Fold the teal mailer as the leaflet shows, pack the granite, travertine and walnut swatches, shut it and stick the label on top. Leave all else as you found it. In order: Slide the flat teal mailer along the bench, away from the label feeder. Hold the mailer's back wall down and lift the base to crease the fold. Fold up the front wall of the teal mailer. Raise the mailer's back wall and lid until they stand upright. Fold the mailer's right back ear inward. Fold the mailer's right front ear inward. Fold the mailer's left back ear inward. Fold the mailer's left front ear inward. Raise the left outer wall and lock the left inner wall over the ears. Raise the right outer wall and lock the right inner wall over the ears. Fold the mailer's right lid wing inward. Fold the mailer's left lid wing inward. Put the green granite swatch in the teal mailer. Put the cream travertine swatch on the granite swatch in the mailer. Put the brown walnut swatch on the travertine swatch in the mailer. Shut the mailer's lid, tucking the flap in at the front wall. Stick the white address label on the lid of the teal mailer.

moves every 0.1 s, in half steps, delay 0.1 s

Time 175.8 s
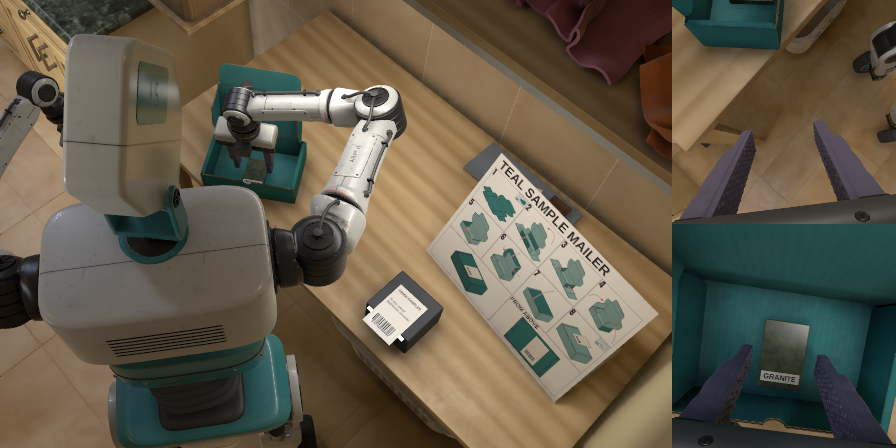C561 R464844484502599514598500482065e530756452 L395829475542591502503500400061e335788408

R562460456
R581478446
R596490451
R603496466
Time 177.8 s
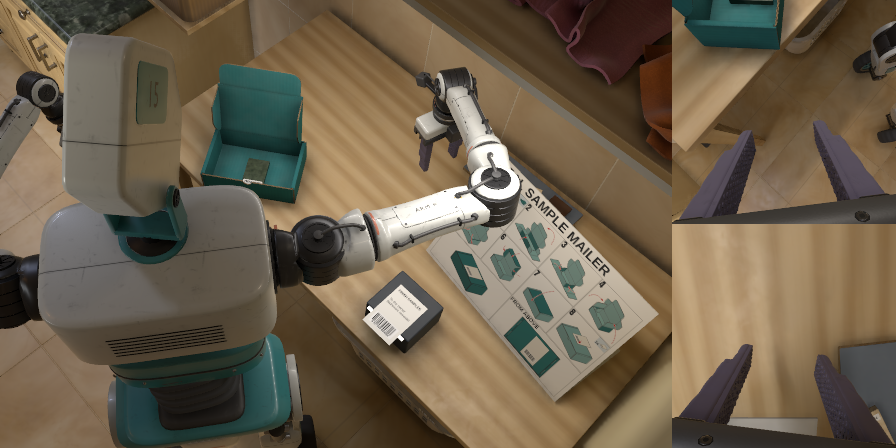C561 R572835482503600501586497551065e576752407 L395829475542591502503500400061e335787408

R598496519495462494500
R596500515493462495500
R593502511493462495500
R593506504493464495500
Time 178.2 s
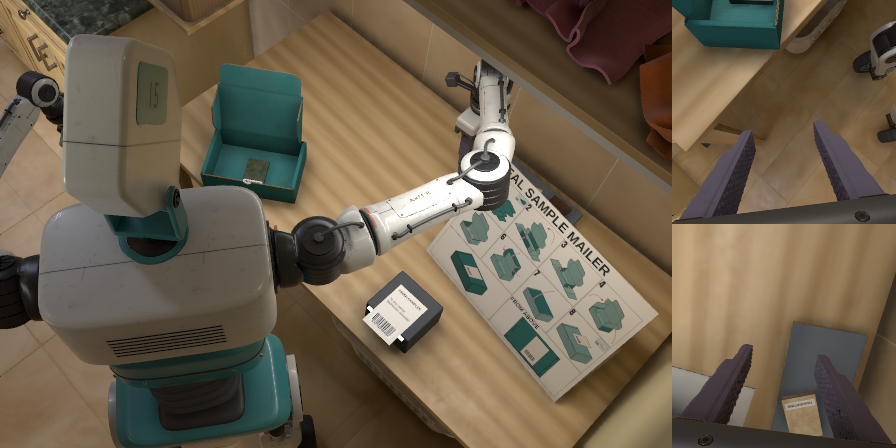C561 R596834485506600497566498575065e571751417 L395829475542591502503500400061e335787408

R590516478495468494500
R588530452495472494500
R587536438496476496500
R582534436496478496500
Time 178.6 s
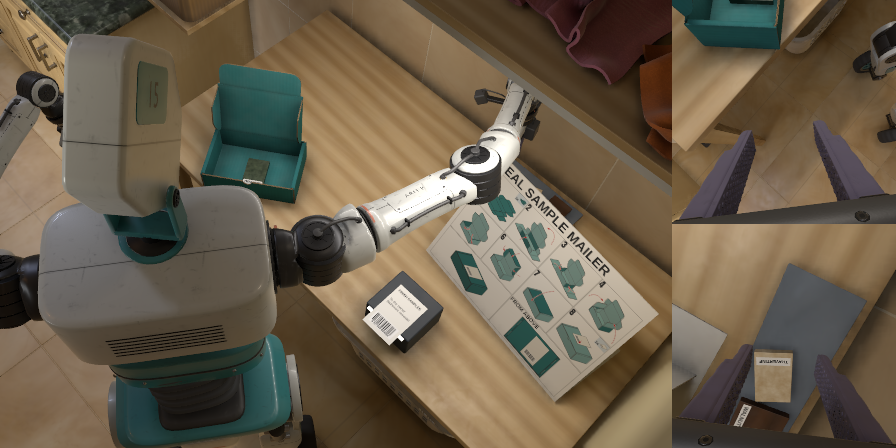C561 R615840477509599495548500588065e570755418 L395829475542591502503500400061e335787408

R556522457498484496500
R523508484
hold
R498500500500500500500
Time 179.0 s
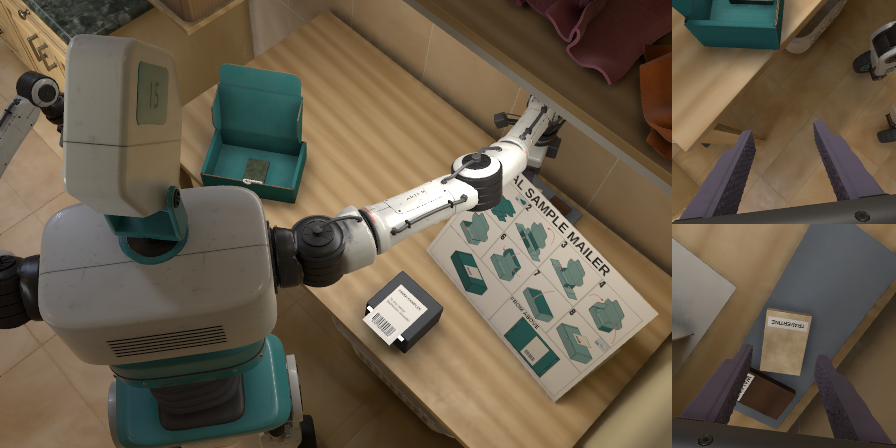C561 R622843471511599495542500591065e571757417 L395829475542591502504500400061e335787408

hold
R500502500
R498518500
R498540500
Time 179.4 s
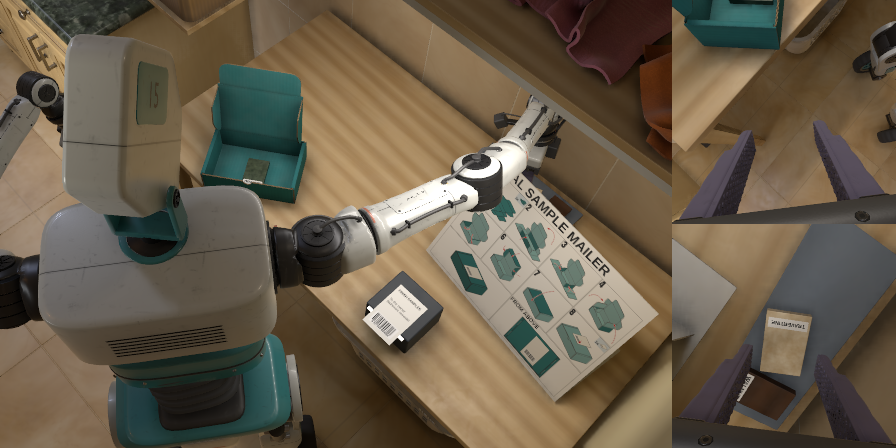C561 R622844471511599495542500591065e571757417 L395829475542591502503500400061e335787408

R500546500
R500540500
R500526500
R498514500
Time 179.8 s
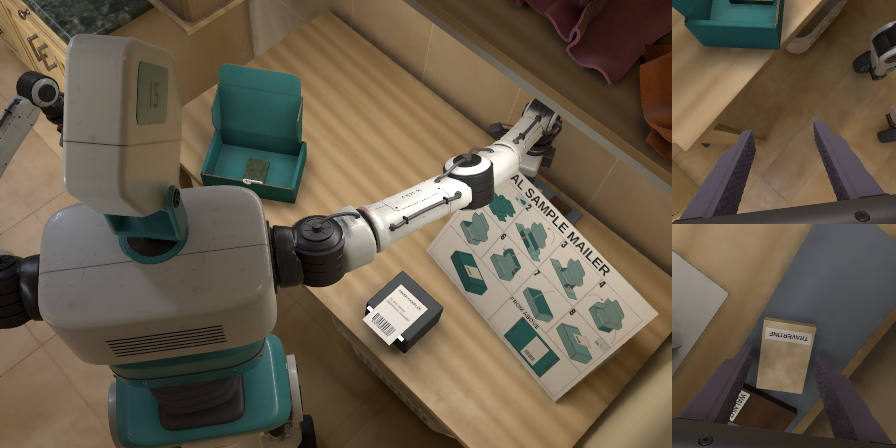C561 R622852471511599495542500591065e569761420 L395829475542591502503500400061e335787408

R500506500
hold
hold
R500500502500500500494
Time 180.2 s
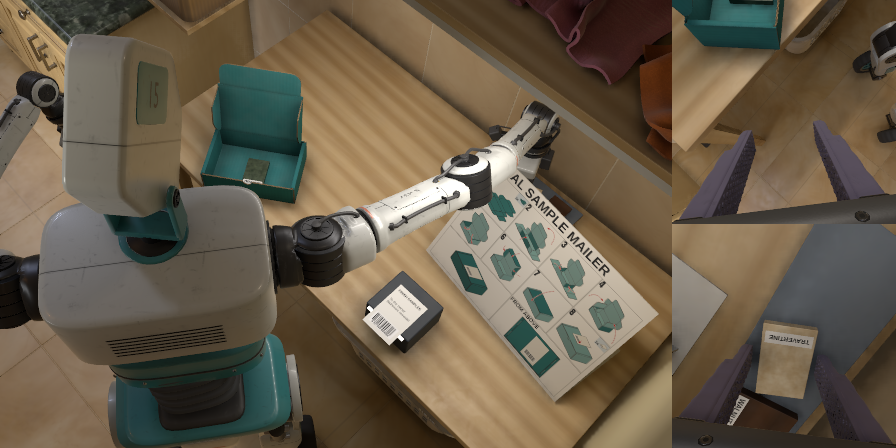C561 R622853471511599495542500591065e568763420 L395829475542591502503500400061e335787408

hold
R500500500
hold
R500500500500500500494
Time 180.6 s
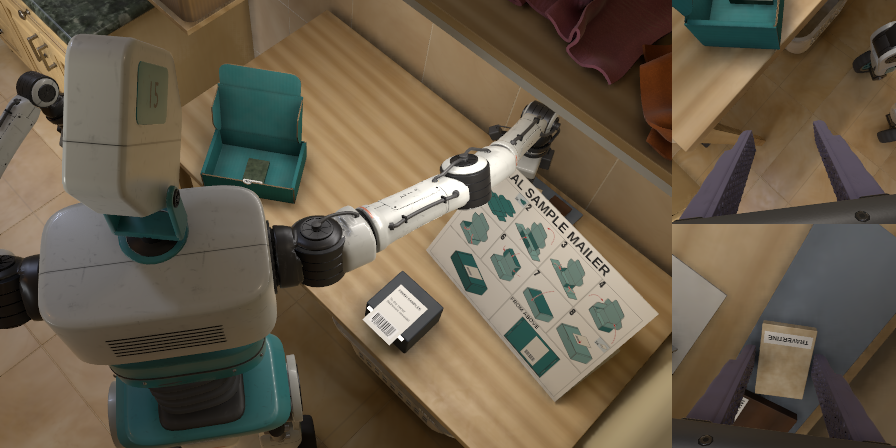C561 R622853471511599495542500591059e568763421 L395829475542591502503500400061e335787408

hold
R500500500500500500494
hold
hold
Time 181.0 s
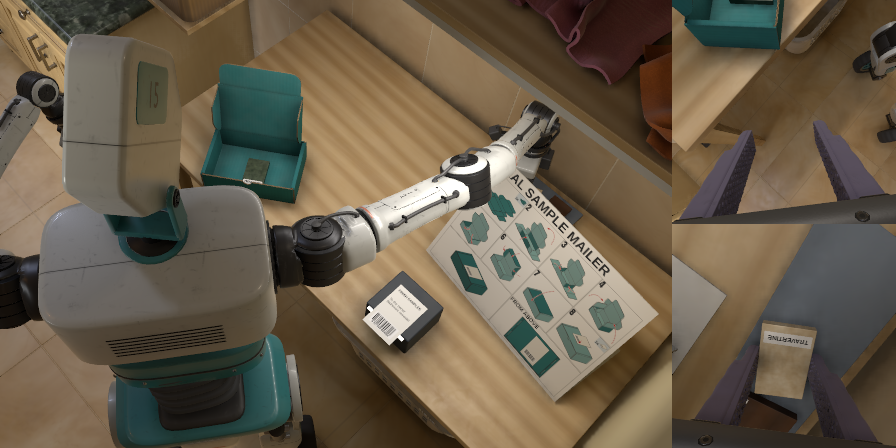C561 R622853471511599495542500591051e568763421 L395829475542591502503500400061e335787408

hold
R500500500500500500494
hold
R500498500
R500492500
R500484500
R500460498e514470483
R500434498e520456474
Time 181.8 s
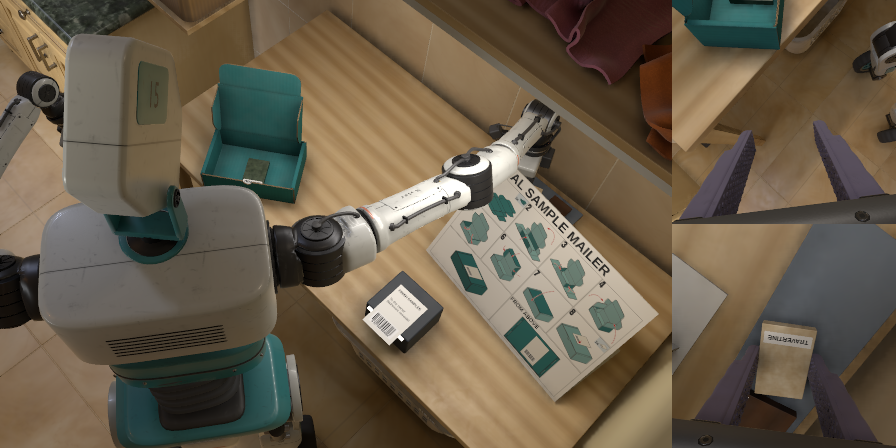C561 R622852471511599495542500591051e569762420 L395829475542591502503500400061e335787408

R500444498
hold
R500498502
hold
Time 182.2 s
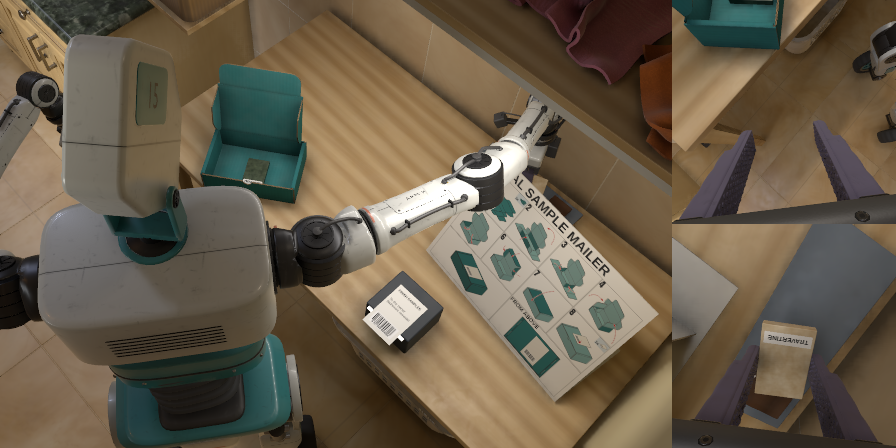C561 R622842471511599495542500591051e571756416 L395829475542591502503500400061e335788408

R496498502
R472488521
R440476548500498500500
R421468561500496500500
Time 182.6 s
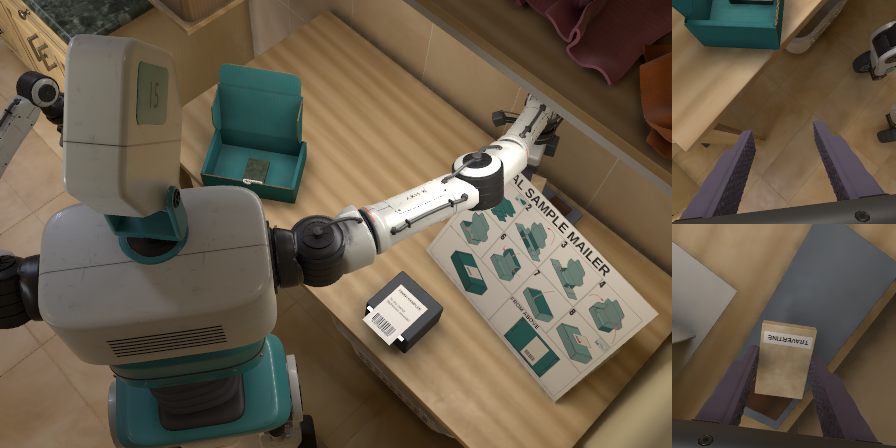C561 R618841474511599495541500591051e571754417 L396829475542591502503500400061e335788408

R418468564500494500500
R414476544500494500500
R407486521500494500500
R403494499500494502500
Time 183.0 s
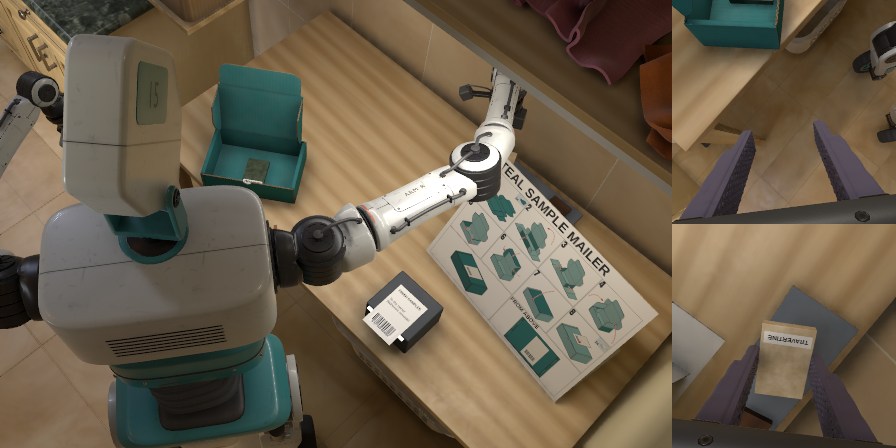C561 R602835485512599495538500592051e570752419 L395829475542591502503500400061e335787408

R398498487500494502500e515490470 Le500500500
R394500482500492502500e512490475
R392502482500492502500
R396502479498492502500
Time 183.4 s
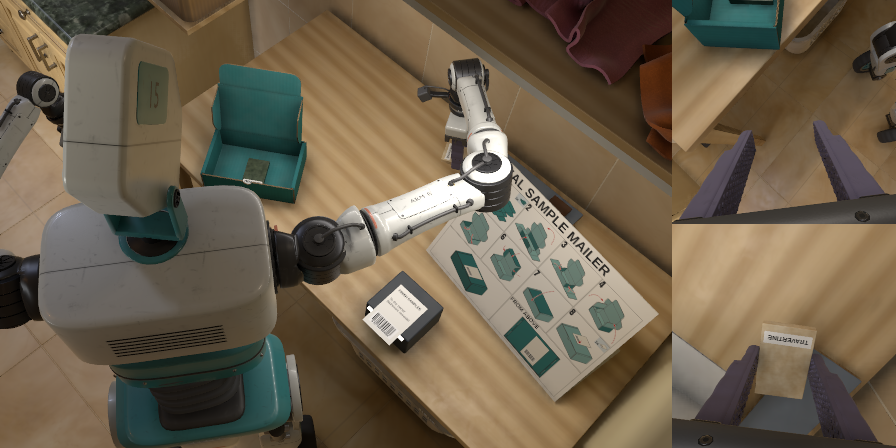C561 R580834483512599497533499594051e573750412 L395829475542591502503500400061e335787408

R396502479498492502500
R396500479498494502500
R396500479498494502500
R396500479500494502500
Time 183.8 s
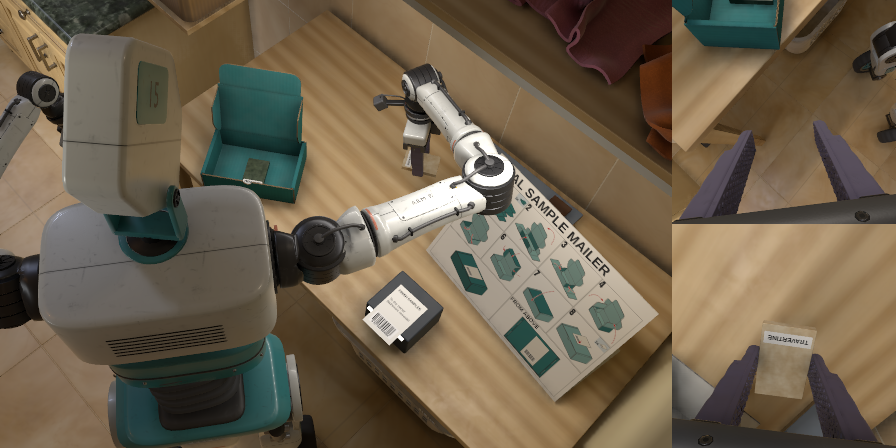C561 R555835478512599497528500596051e573750413 L395829475542591502503500400061e335787408

R394502480500494502500e484492528
R396500479498494500500e481490536
R396500479498494500500e476490542
R395500478500494502500
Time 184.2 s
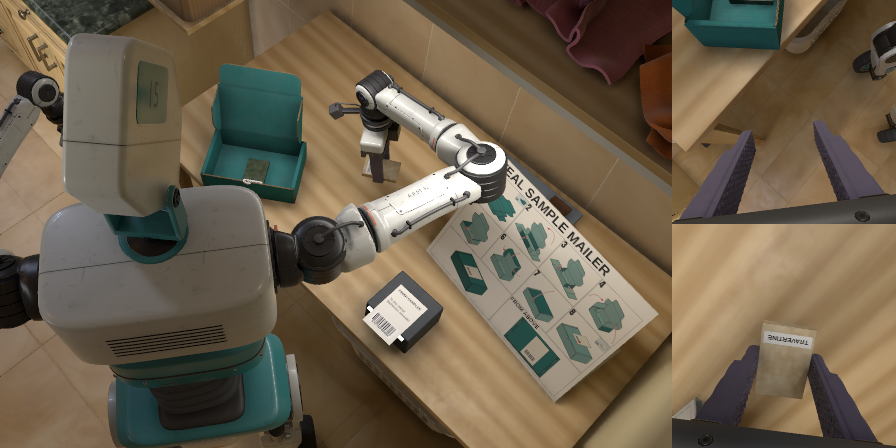C561 R532835474513599497523500597051e569749421 L395829475542591502503500400061e335788408

R396500479500494502500
R396500481
R396500485498496500500
R395500498500496500500e438496566
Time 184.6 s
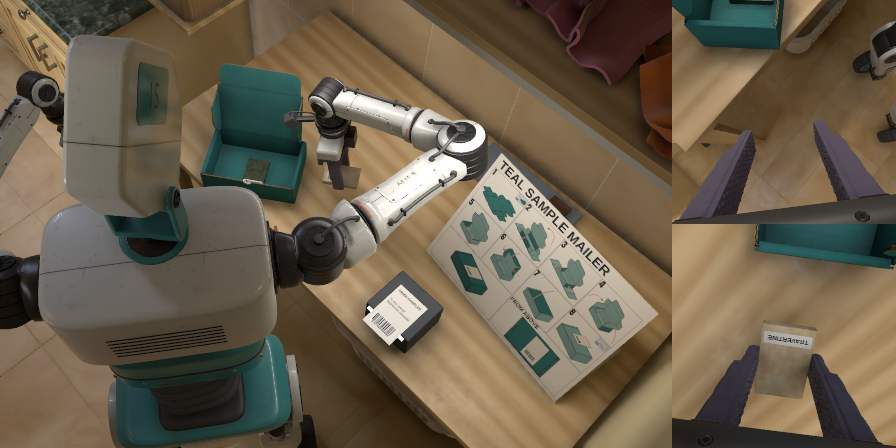C561 R512835470512599498520500598051e563748429 L395829475542591502503500400061e335788408

R397500514500498502500e426492567
R398500523
R398498527
R401502537
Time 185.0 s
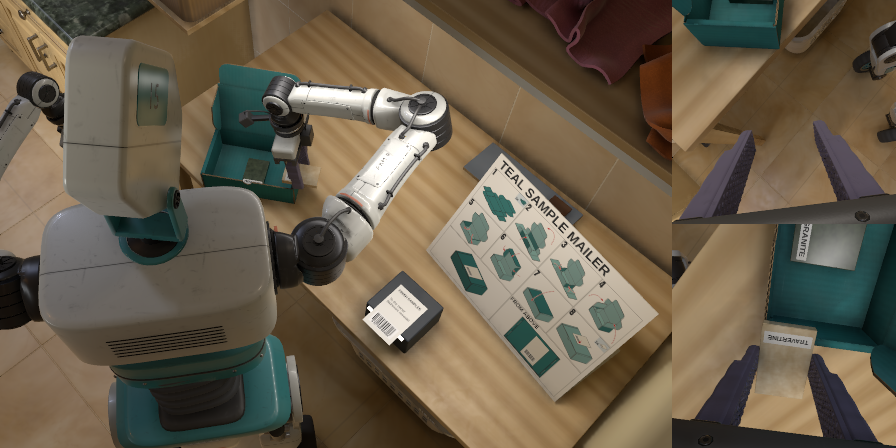C561 R489835471512599497518500598051e547747443 L395829475542591502503500400061e335788409

R408508549
R424522549
R442538542
R462560528e449530515
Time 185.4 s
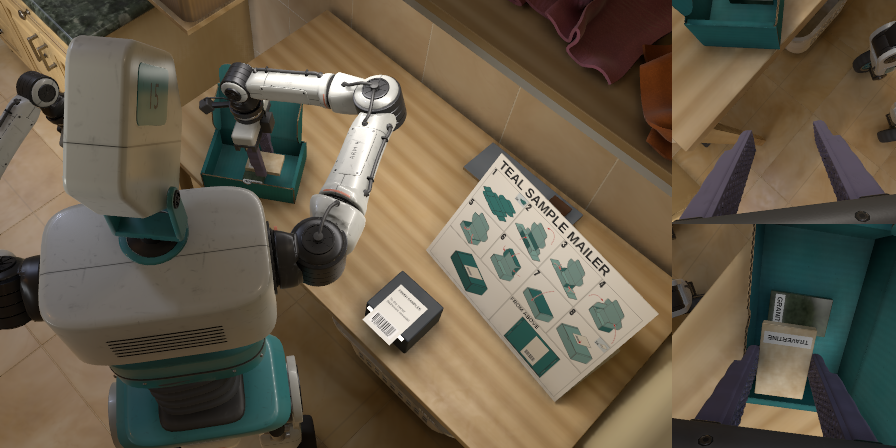C561 R468839481512599497519501598051e524752454 L395829475542591502503500400061e335788409

R479574516e467534507
R495562507
R502538502
R502514500
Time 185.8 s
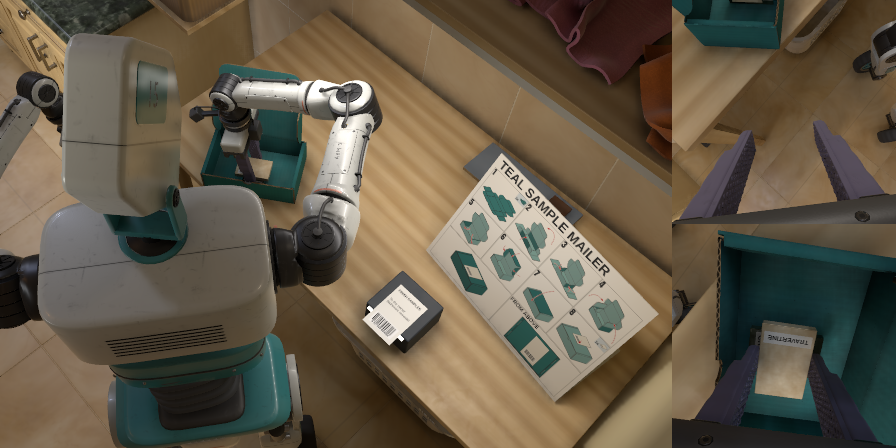C561 R464852484512599497518500598051e519758455 L395829475542591502503500400061e335787408

hold
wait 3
R500498500500500500515
hold
hold
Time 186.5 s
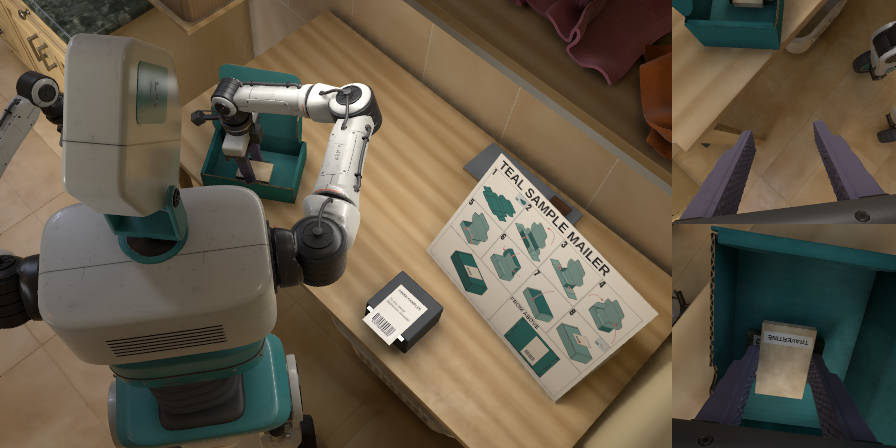C561 R464853484512599498518500598051e519759455 L395829475542591502503500400061e335787408

hold
hold
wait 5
R500498500
R500464500
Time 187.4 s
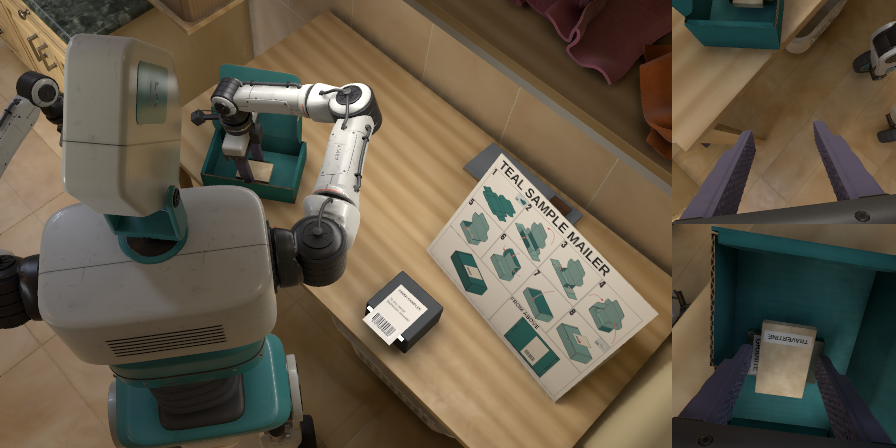C561 R464853484512599498518500598066e519758455 L395829475542591502503500400061e335787408

R502422500
R523420484
R547446464e559462483 Le500500502
R572472451
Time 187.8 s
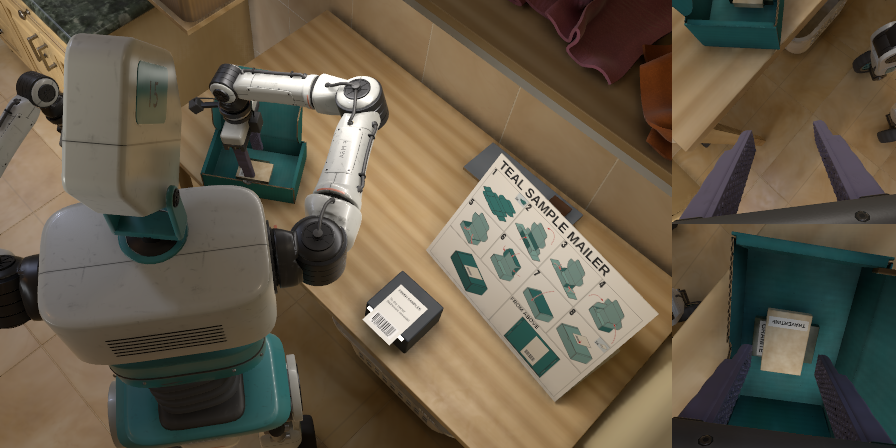C561 R465840483512599498518500598066e524752454 L395829475542591502503500400061e335787408

R586484448
R594492455
R601498467
R600500479500504498500e577494445
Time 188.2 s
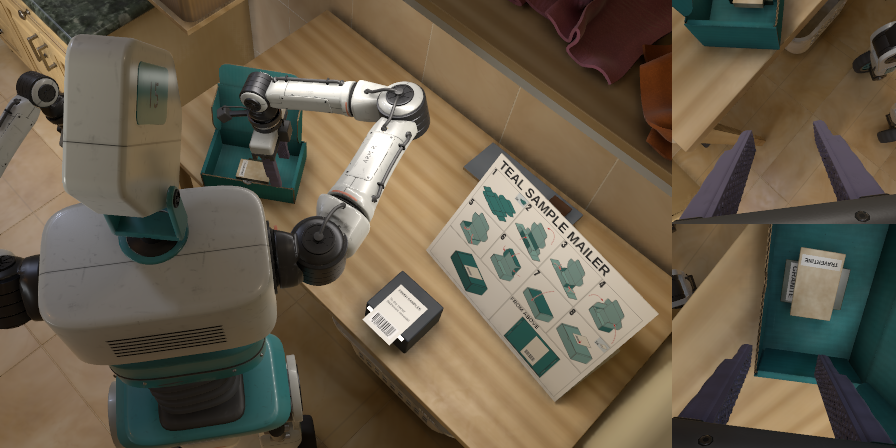C561 R486836472511599498518500598066e547748443 L395829475542591502503500400061e335787408

R595498485500510498500e569494443
R588498496502522500500e559498444
R581498507502532500500
R575498511504536500500
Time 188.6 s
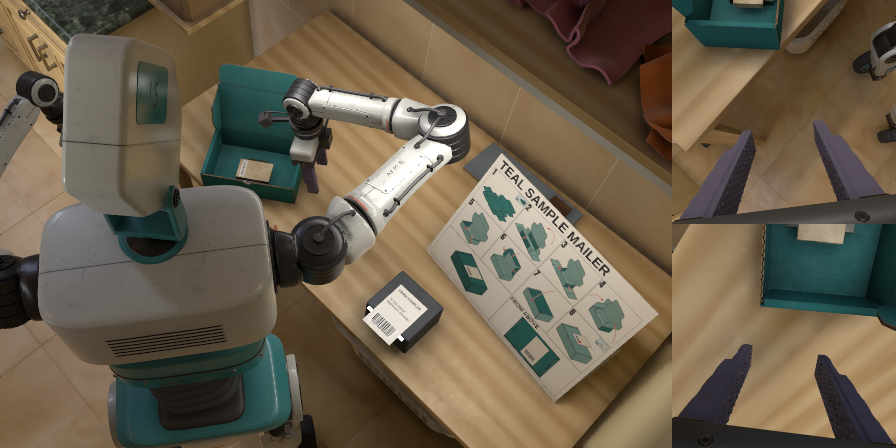C561 R506836470511599498530498595066e561748431 L395829475542591502503500400061e335788408

R576496513504536502500
R576496513504538502500
R576498513504538500500
R576498513504536500500
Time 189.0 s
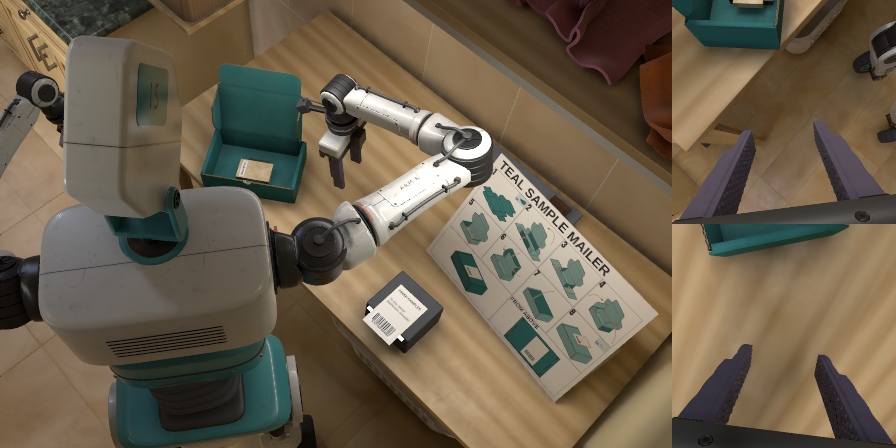C561 R522835473509600498555496583066e568749421 L395829475542591502503500400061e335788409

R576498513504536500500
R576496513504538500500e519496464
R576498513506538499500
R576498513506536501500
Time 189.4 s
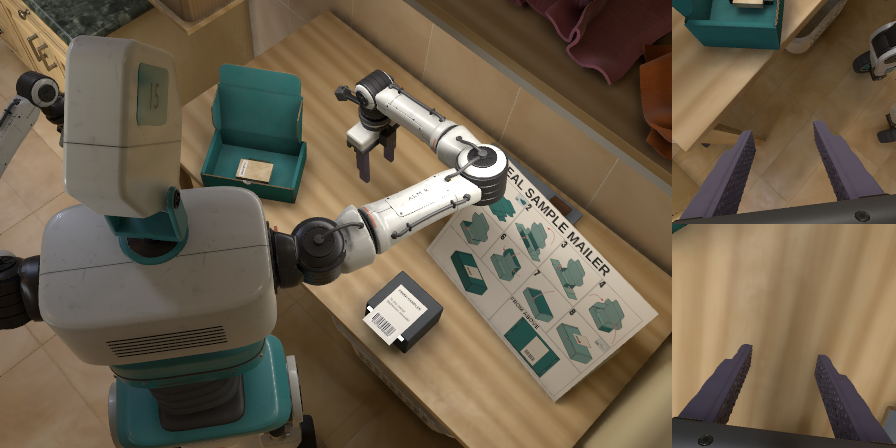C561 R537834475508600499574495567066e572750415 L395829475542591502503500400061e335788408

R575498511504536502500
R576496513504536502500
R574496513504536500500
R570496514504538500500
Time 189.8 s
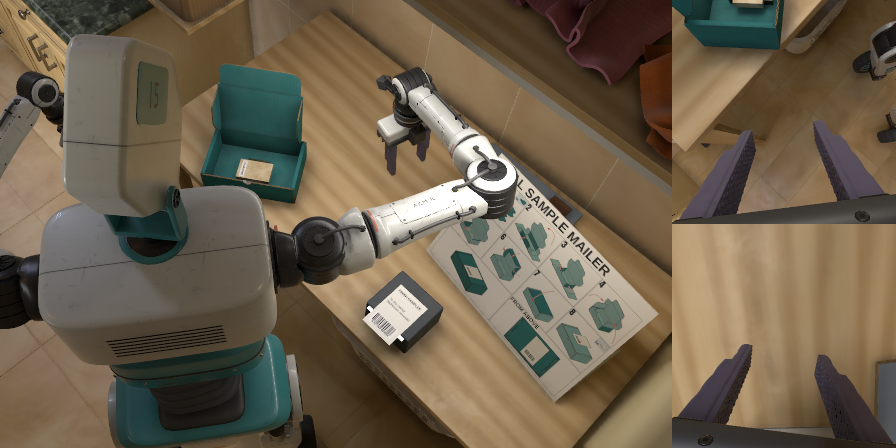C561 R554834478507600500590494544066e575751409 L395829475542591502503500400061e335787408

R566496514506538499500
R559494513506536499500
R553494509504536500500
R549494510504536502500
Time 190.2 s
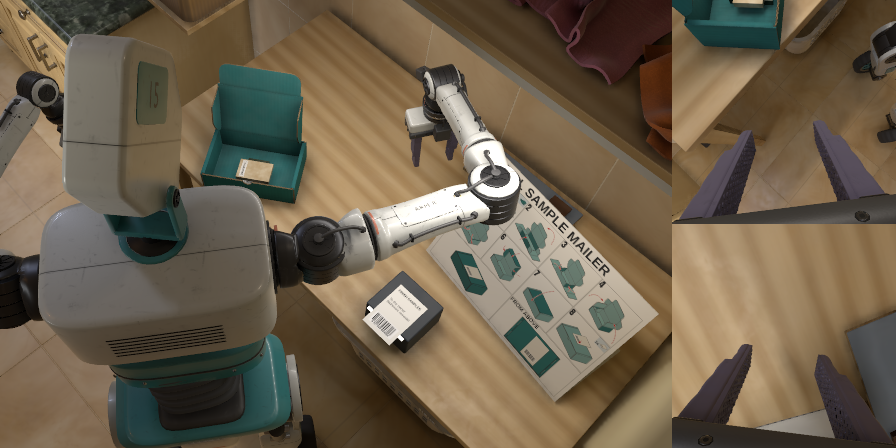C561 R568833481507600502598493517066e576751407 L395829475542591502503500400061e335787408

R549492512506536501500
R549492512506538499500
R549492512504538500500
R549494512504536502500
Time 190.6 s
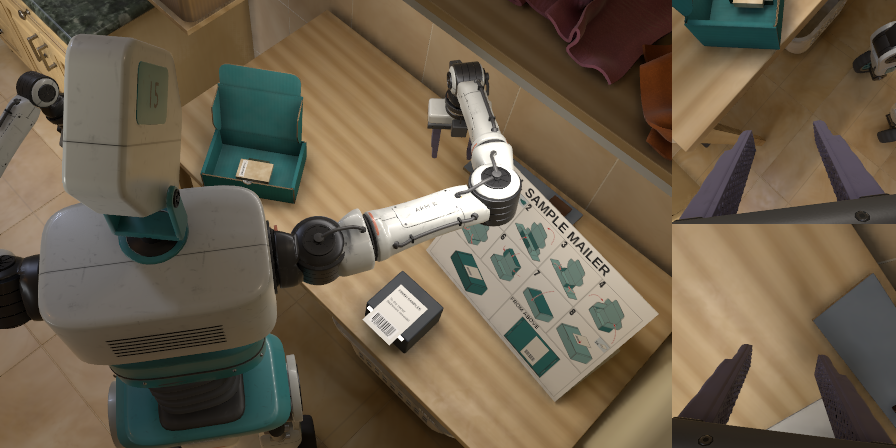C561 R579831483506600504599494489066e576751407 L395829475542591502503500400061e335787408

R549494510504536502500
R549492512504536500500
R549492512504536500500
R549494512506536499500e493492515 Le500500500
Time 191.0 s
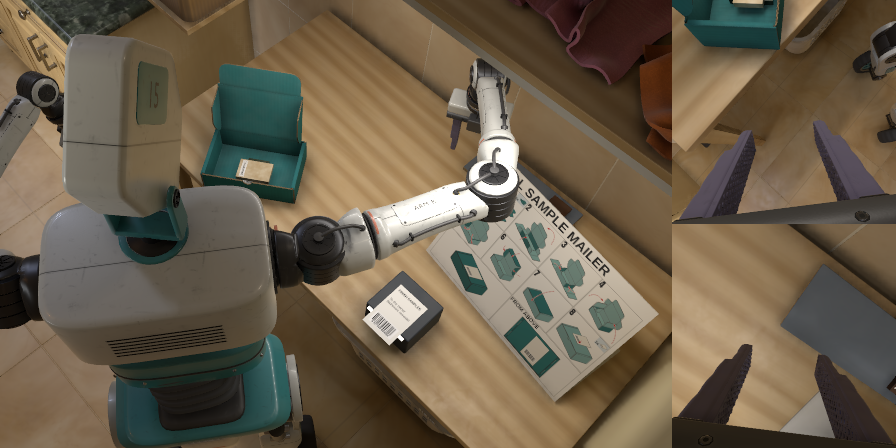C561 R591829486506600505591496458066e574751410 L395829475542591502503500400061e335787408

R551494509506536501500
R558492499504532502500
R564498480502526500500
R573502461504520500500
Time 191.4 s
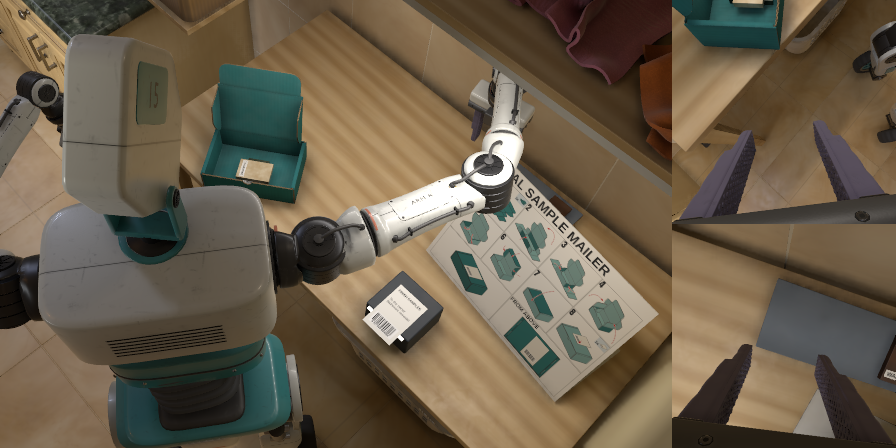C561 R601828487506600506579499438066e573750412 L395829475542591502503500400061e335787408

R583504444502514500500
R586504436502510500500
R585506438502510498500
R579522437500508498500
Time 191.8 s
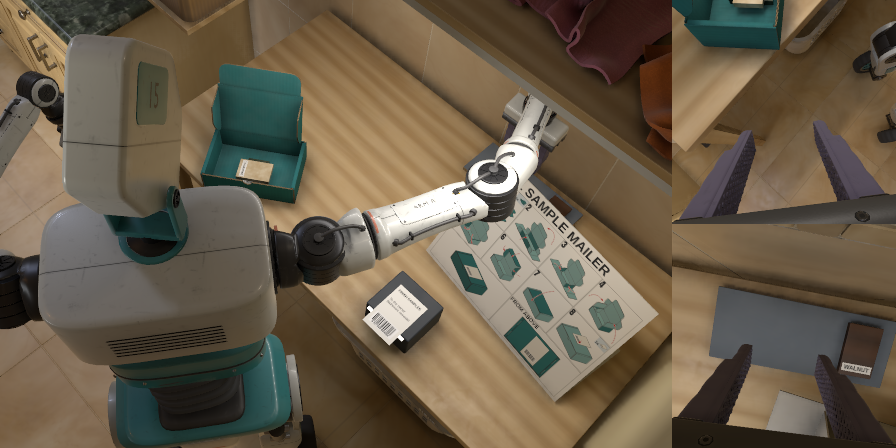C561 R621829475507599507570500429066e576752407 L395829475542591502503500400061e335787408

R567542440500504500500
R557560441500502500500
R549566443
R533546461
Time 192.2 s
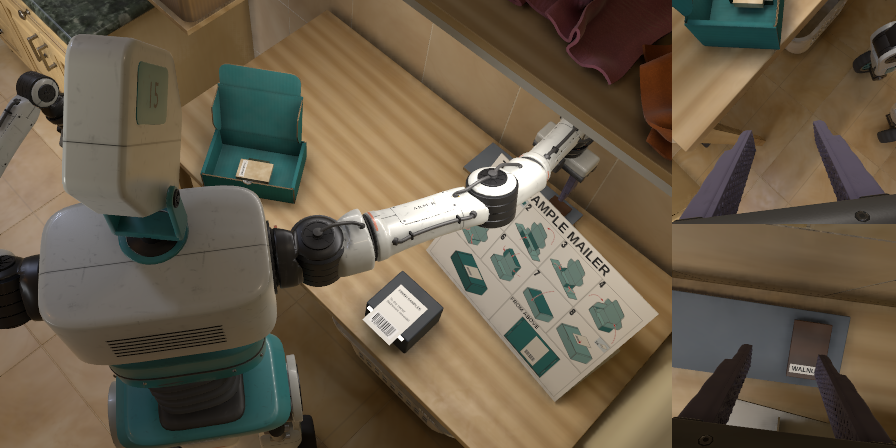C561 R633837463507599507568501427066e575755407 L395829475542591502503500400061e335787408

R513518485
hold
hold
R502520502504500496500
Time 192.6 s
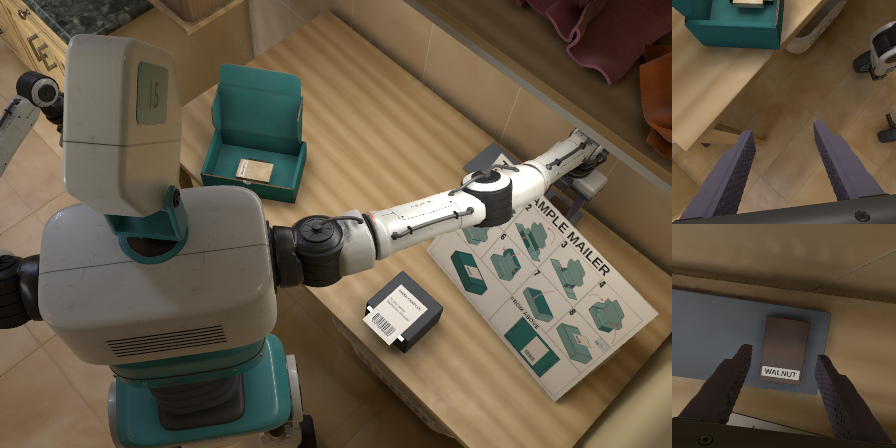C561 R637843458507599507568500427066e575758409 L395829475542591502503500400061e335787408

R504540502505500491500
R502544500
R500536502
R500524502
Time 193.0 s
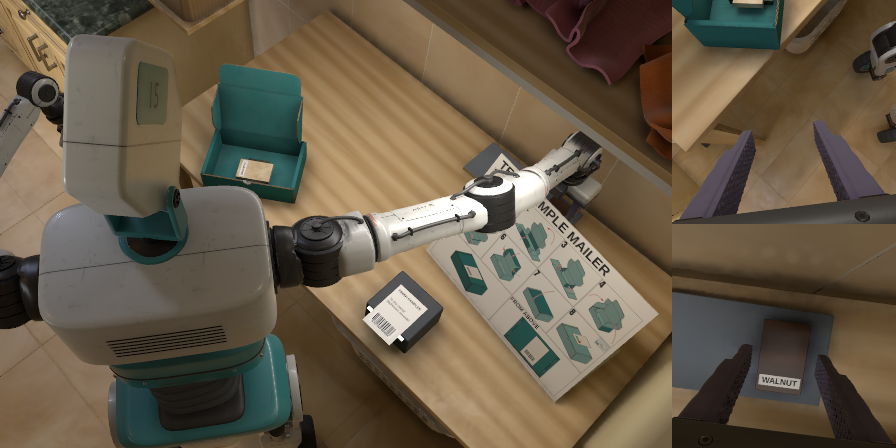C561 R638850458511599510568500427066e575760408 L395829475542591502503500400061e335787408

R500514500
hold
hold
hold
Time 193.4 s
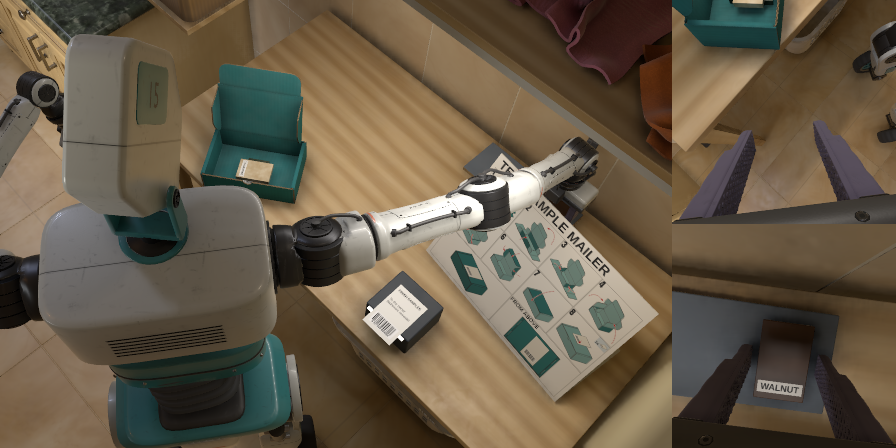C561 R638853458511599510568500427066e574761409 L395829475542591502503500400061e335787408

R500500500502500500494
hold
R500500500500500500500
hold
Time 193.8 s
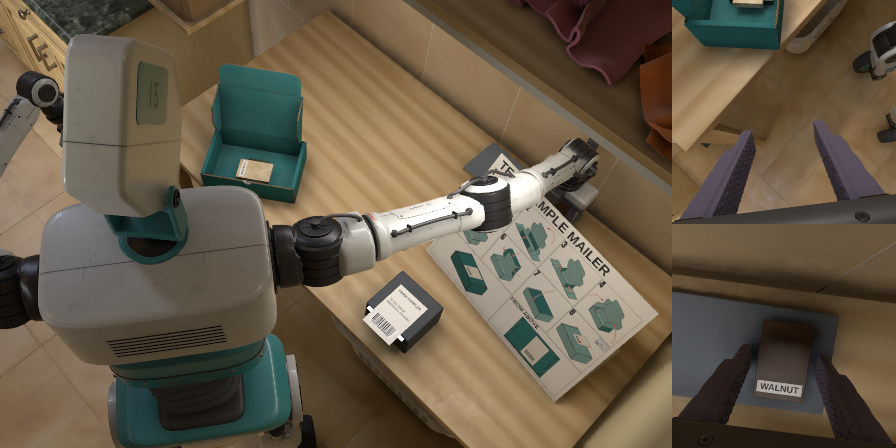C561 R638853458511599510568500427060e575761408 L395829475542591502503500400061e335787408

R498500500500500500494
hold
R502498500500500500494
hold
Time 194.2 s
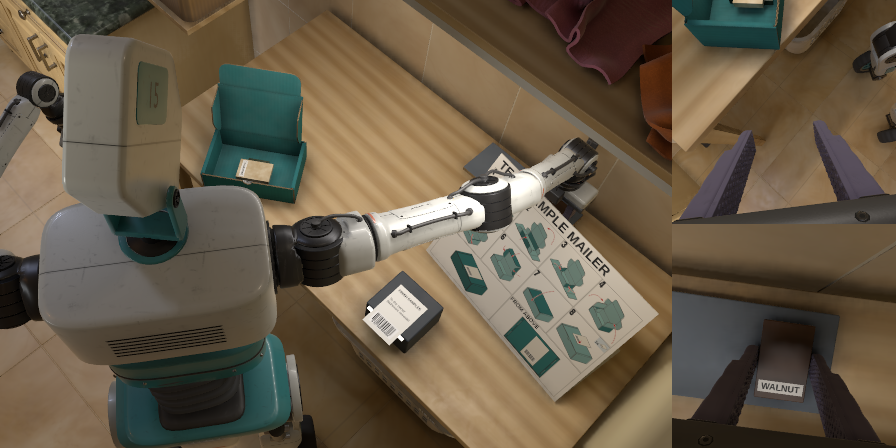C561 R638853458511599510568500427051e575760408 L395829475542591502503500400061e335787408

R500500500500500500494
R498500500
R500500500
hold
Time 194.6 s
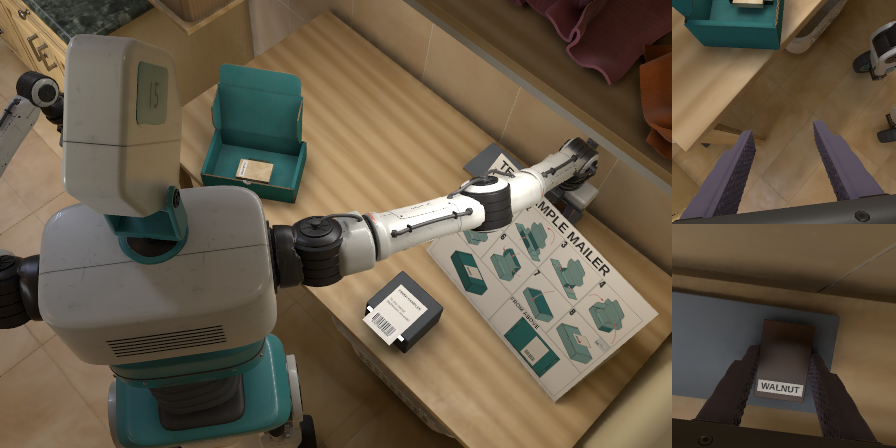C561 R638853458511599510568500427051e575761408 L395829475542591502503500400061e335787408

hold
hold
R500496500
R500488500
R500468500498500502500
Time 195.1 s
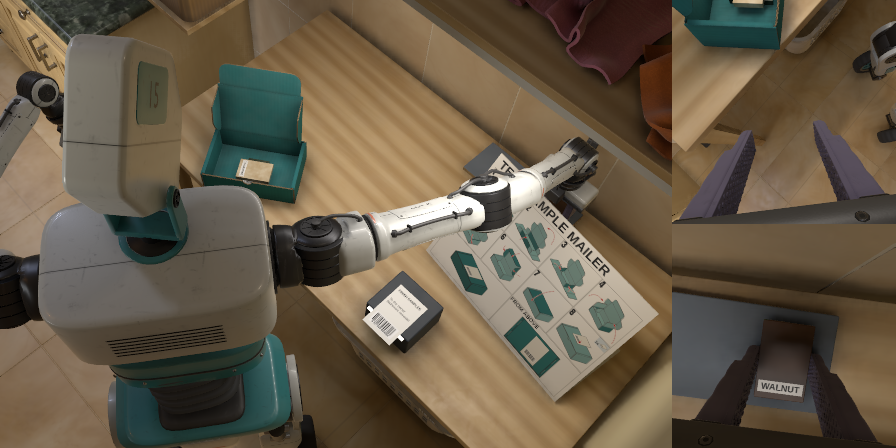C561 R638852459511599510568500427051e575760407 L395829475542591502503500400061e335787408

R500440500495500507500
R498440498495500507500
R498470498
hold
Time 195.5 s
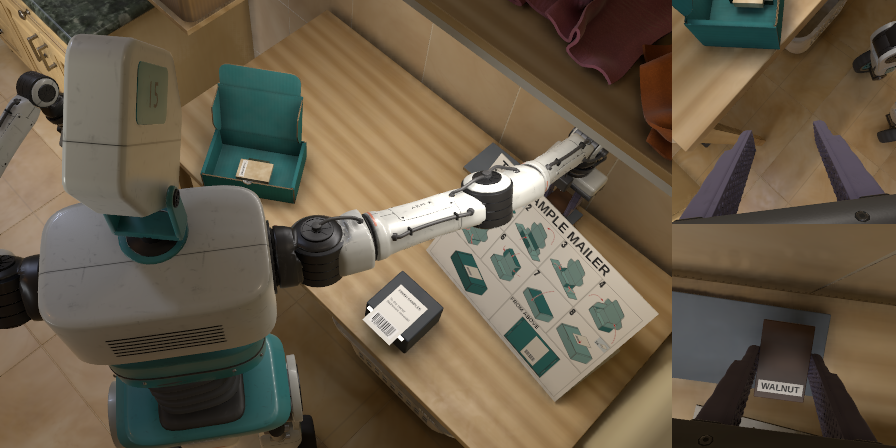C561 R638842458508599507568500427051e575757408 L395829475542591502503500400061e335787408

R500500500
hold
hold
R478470526
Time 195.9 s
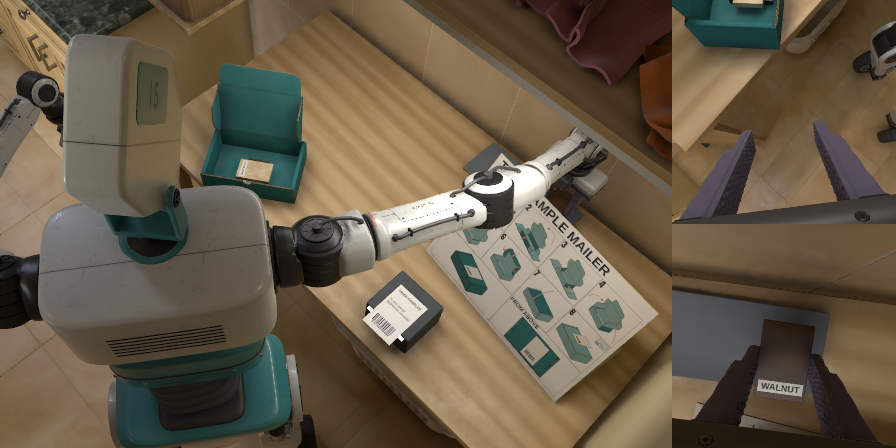C561 R638842458508599507568500427051e575757408 L395829475542591502503500400061e335787408

R457442552
R444436563
R439450562
R429472563
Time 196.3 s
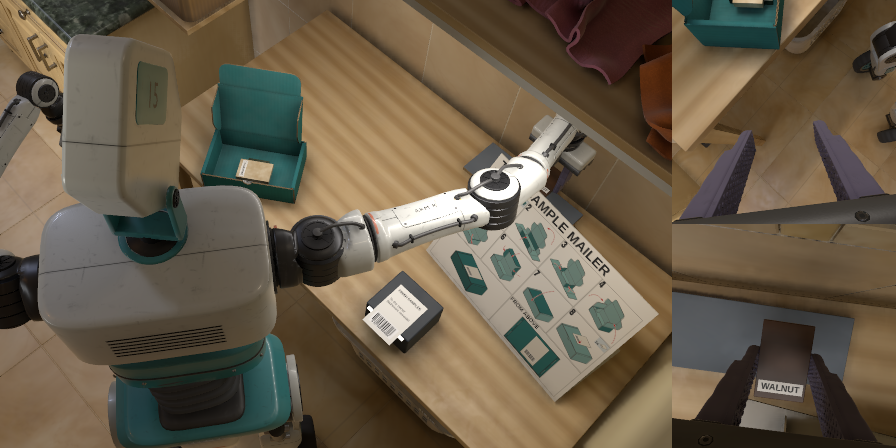C561 R627830471508599507568500427051e576753406 L395829475542591502503500400061e335787408

R419488562500496502500
R413494562
R413496560500496500500
R410500546500492500500
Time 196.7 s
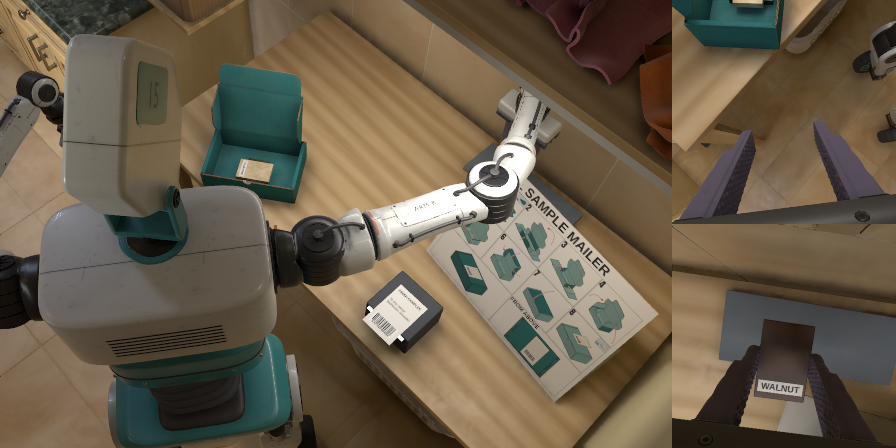C561 R611828482508599508569500428051e575752408 L395829475542591502503500400061e335787408

R408504527500488500500
R404510503502484502500
R400514485502480502500
R397514477500478502500
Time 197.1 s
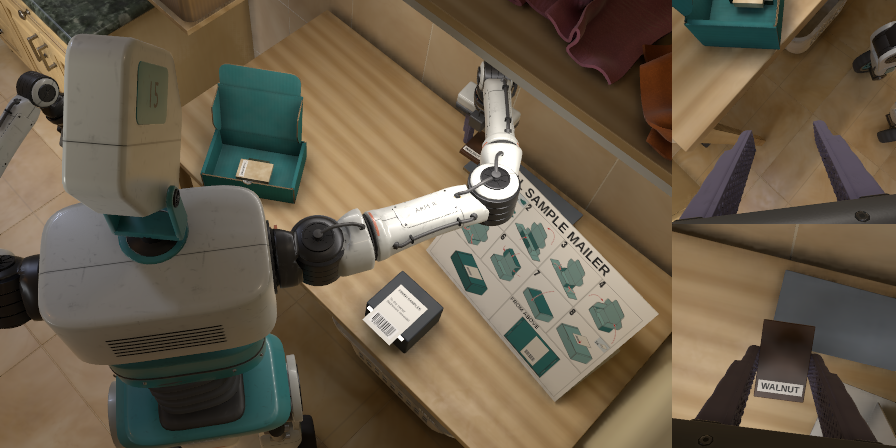C561 R588830486508599509578500437051e576752405 L395829475542591502503500400061e335787408

R395514478500478502500
R395516478500478500500
R397516475500478500500
R395510478500480502500
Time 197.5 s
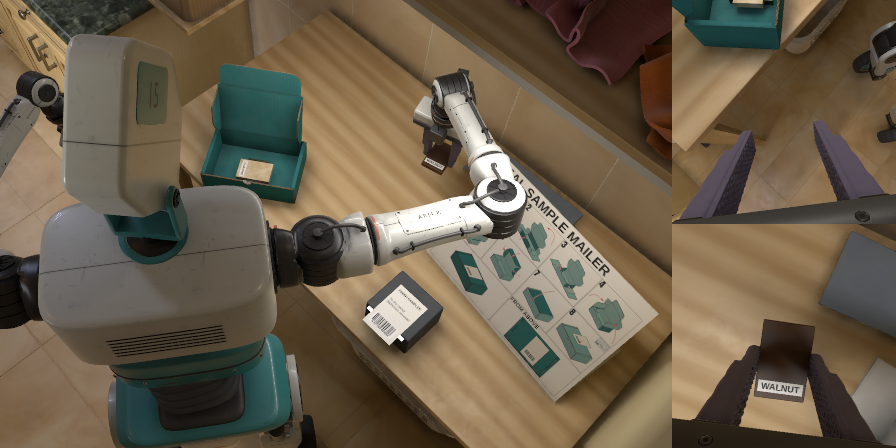C561 R568833481507599511586500449051e577752401 L395829475542591502503500400061e335787408

R396504479500482502500
R396504479500482500500
R396504479500484500500e492494525 Le500500500
R396504479500484500500
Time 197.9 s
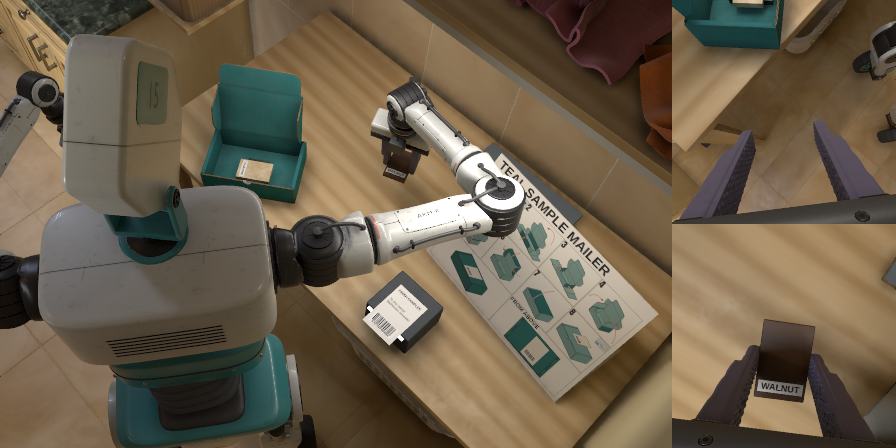C561 R542834476506599512593499462051e577752404 L395829475542591502503500400061e335787408

R396500479500484502500
R397504477500484500500
R396504479500484500500
R396504479500482500500e471498561
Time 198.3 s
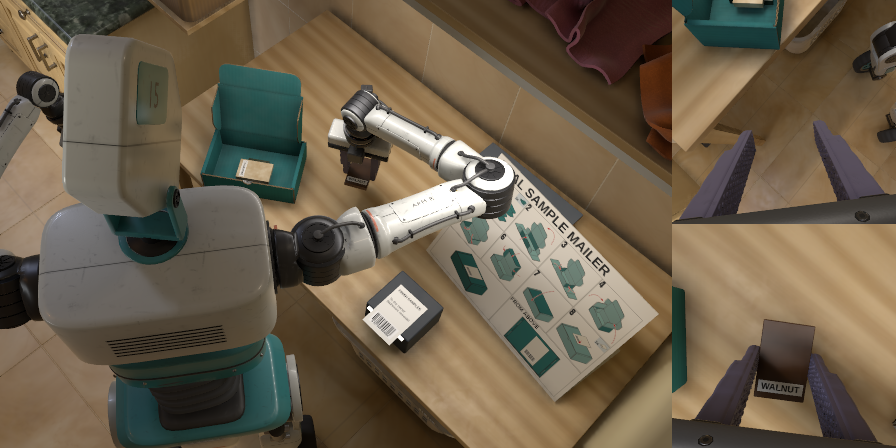C561 R520835471505599514596499474051e573752414 L395829475542591502503500400061e335787408

R396502481500484502500e464496564
R397500495502490502500e452496573
R396502510
R395502520500498500500
